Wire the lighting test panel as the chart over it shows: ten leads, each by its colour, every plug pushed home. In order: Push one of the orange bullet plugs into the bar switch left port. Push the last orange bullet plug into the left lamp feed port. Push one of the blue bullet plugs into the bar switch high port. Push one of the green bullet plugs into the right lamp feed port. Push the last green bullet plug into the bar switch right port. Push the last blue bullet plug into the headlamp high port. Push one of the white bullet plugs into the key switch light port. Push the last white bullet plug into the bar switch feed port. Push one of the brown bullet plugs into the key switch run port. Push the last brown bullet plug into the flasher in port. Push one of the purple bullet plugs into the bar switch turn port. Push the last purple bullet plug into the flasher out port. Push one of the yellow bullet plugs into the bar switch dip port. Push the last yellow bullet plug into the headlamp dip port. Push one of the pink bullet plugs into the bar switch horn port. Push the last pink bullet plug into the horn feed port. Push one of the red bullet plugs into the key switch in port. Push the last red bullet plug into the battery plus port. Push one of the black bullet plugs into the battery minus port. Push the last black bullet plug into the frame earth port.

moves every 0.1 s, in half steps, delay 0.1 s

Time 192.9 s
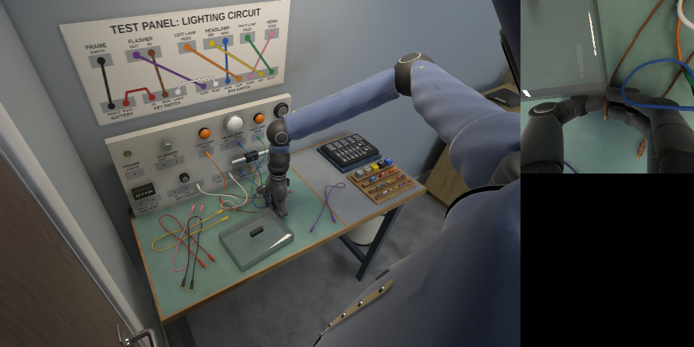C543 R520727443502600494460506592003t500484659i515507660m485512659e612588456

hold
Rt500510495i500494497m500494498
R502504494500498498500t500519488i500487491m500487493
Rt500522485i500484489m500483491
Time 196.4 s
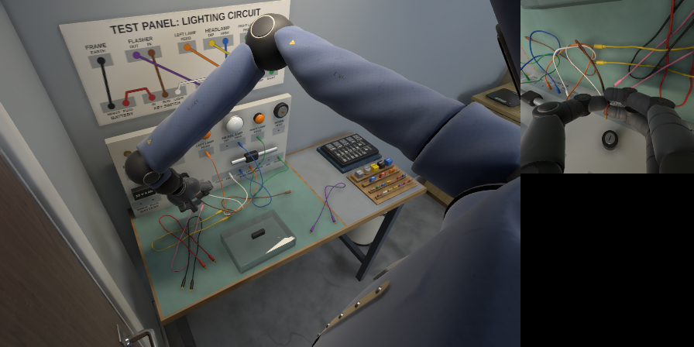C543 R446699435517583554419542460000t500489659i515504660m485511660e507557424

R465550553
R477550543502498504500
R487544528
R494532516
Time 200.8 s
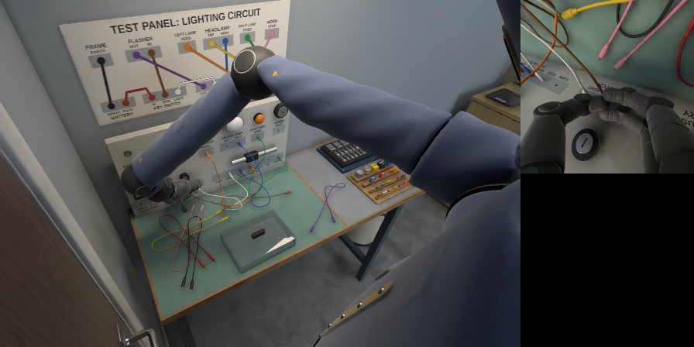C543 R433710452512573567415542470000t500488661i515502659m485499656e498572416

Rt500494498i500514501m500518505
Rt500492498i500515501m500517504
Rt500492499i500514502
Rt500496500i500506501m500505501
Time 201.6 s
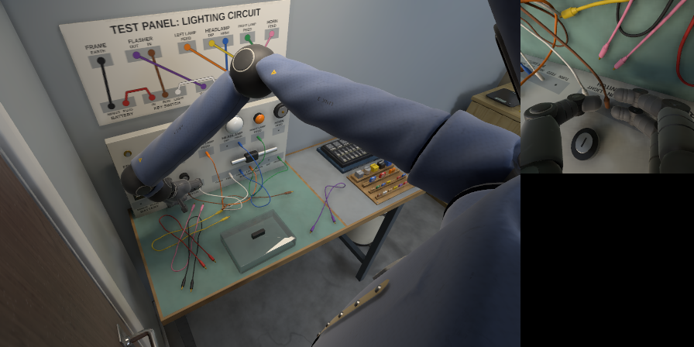C543 R433710452512573567415542469015t500480658i515519660m485517660e498571416

R497474472498500498500
R499460460494500494500
R515452456488500490500
R535452457482502486500e516462514
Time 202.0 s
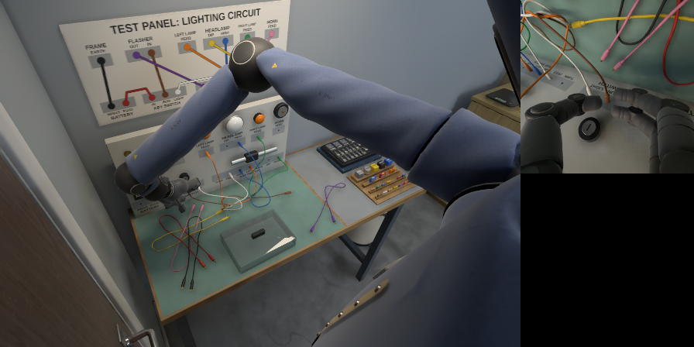C543 R433704445514575564416543467014t500481658i515518660m485517660e497567416

R565464464480508487500e522442513
R589476470480516491500e533442521
R601482463480530497500e539452527
R605484457480542503500e547450531
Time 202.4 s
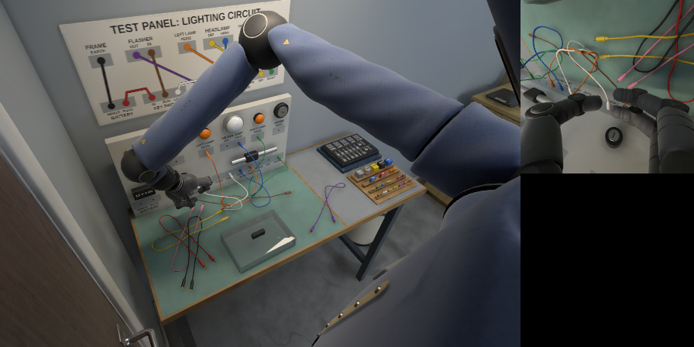C543 R450697438524583551416544468014t500481658i515518660m485518660e503555420

R605486467482548506500e567470548
R606486487484550508500e596490570
R604488517484550510500e616500579
R601492543486550510500e630502579
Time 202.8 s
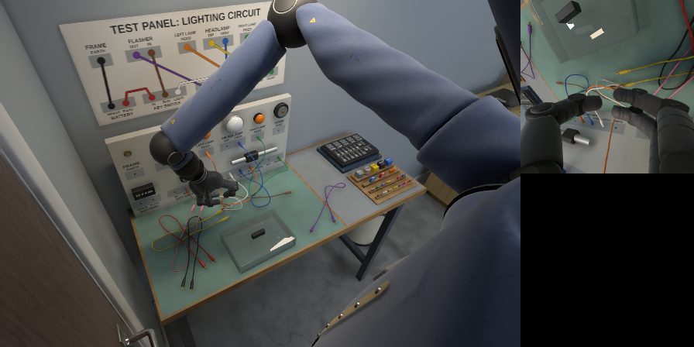C543 R475694433533590528406534499014t500481658i515518660m485518660e526546435

R599494553488548512500e636508573
R595492552490546512500e642508564
R593490552492546512500e641508554
R595492552494546514500e647510546
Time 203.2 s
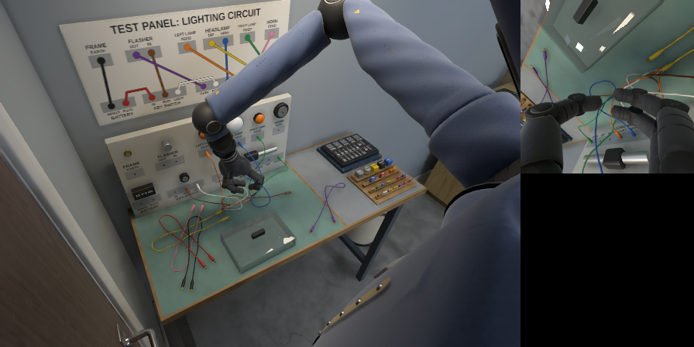C543 R497693445530595510408526530014t500481658i515518660m485518660e557546449

R595494552496544514500e653512538
R595494552498544514500e653516528
R593498552498548516500e651516518
R583518550500552518500
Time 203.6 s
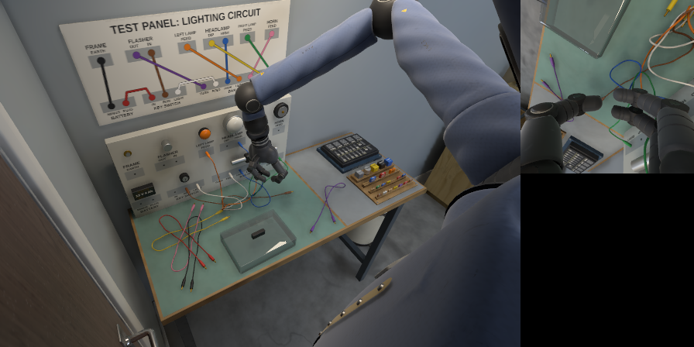C543 R516693455521598500420517557014t500481658i515518660m485518660e583548454

R569544546502556518500
R547574537506558518500
R527594529508556518500
R515592520508546516500e558592499
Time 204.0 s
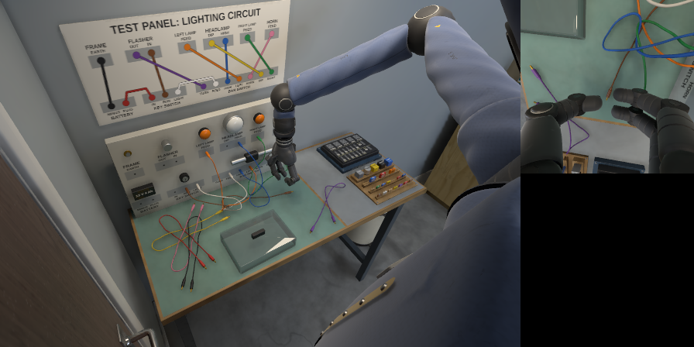C543 R529709465505600497454505589014t500481658i515518660m485518660e615563456

R508576512506532512500e548590497
R504548504504516506500
R500524498e512544498
R496512494502500502500
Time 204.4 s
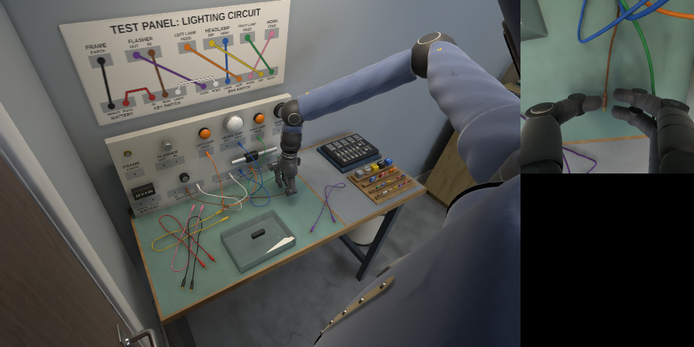C543 R531722468501600499468501595014t500481658i515518660m485518660e621576455

hold
hold
hold
R504504496
R506514494
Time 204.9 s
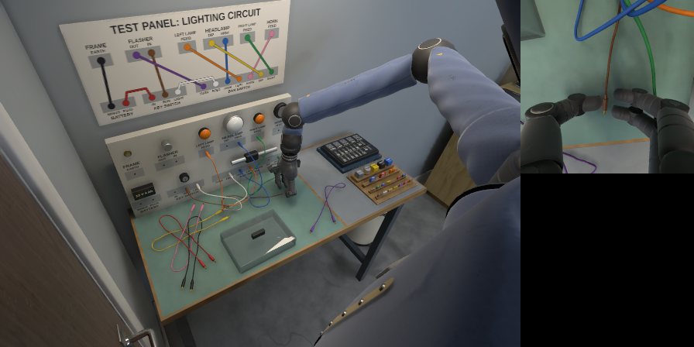C543 R531722467500600500468500595014t500481658i515518660m485518660e622578455

R504518494
R502518496e502526498
R500514498e502530498
R500512498e502528498
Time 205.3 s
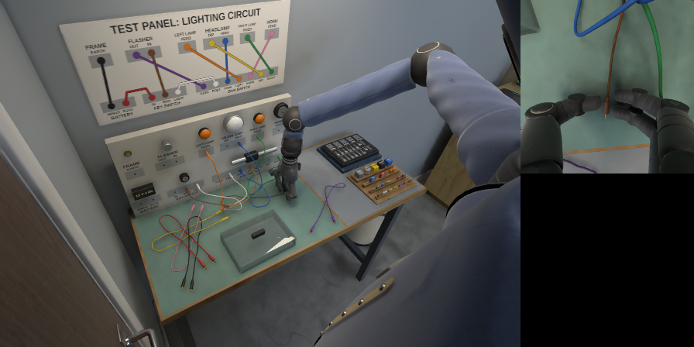C543 R531727467500600500468500595014t500481658i515518660m485518660e623582455

Re504520498
R500504496t500503501i500496501m500497501
Rt500504501m500496501
Ri500495501
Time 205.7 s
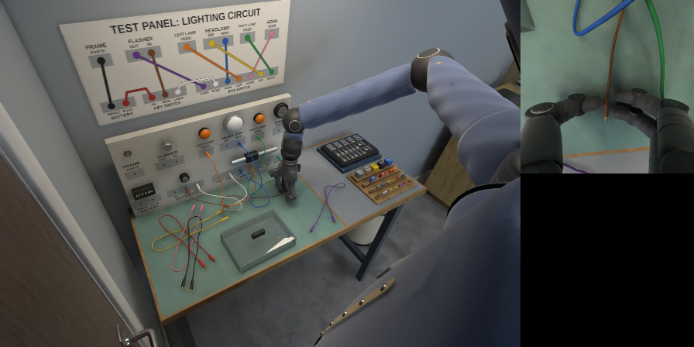C543 R531728467500600500468500595013t500482658i515517660m485517659e623584455

Rt500503500i500495500m500496500
Rt500503500i500495500m500496500
Ri500495500m500496500
Rt500498501i500496501m500501501
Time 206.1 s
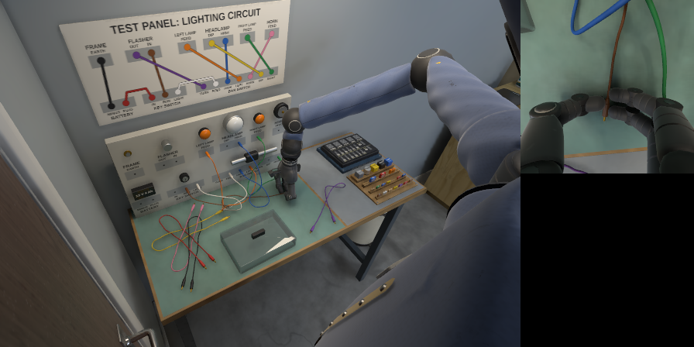C543 R531728467500600500468500595004t500486658i515511660m485512659e623584455

Ri500495500
R502506496500498498500i500495500
Ri500495500
hold
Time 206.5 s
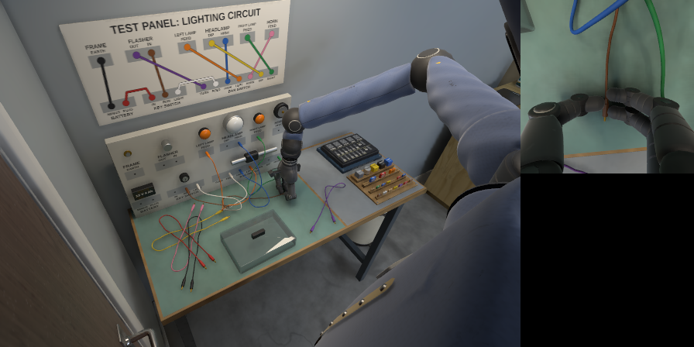C543 R531728467500600500468500595002t500484658i515507660m485512659e623584455

R502504494500500500500t500503499i500498499m500498499
hold
hold
R502504496m500498500
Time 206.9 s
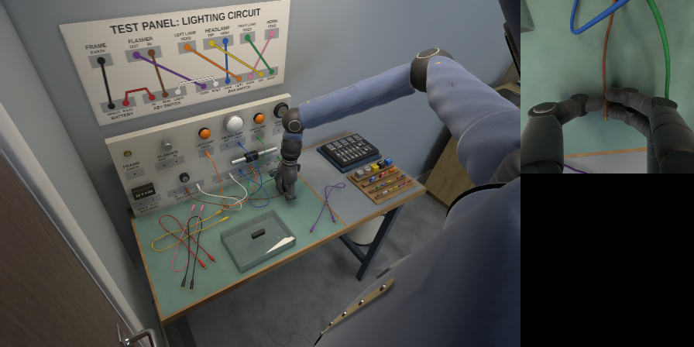C543 R531728467500600500468500595001t500485657i515506659m485512659e623584455

hold
hold
R502500496
R502490494
R502468492500498498500
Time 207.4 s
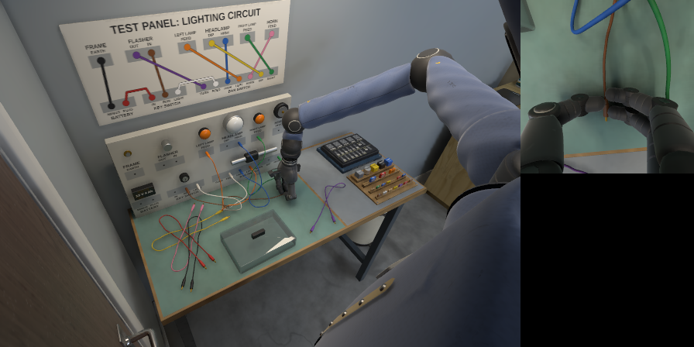C543 R531727467500600500468500595001t500485658i515506659m485512660e623584455

R500440484500492498500
R497416464502482496500t500503499i500498499m500497499e502456502
R493404448504474494500t500504499i500497499e498446502
R484404434504466492500
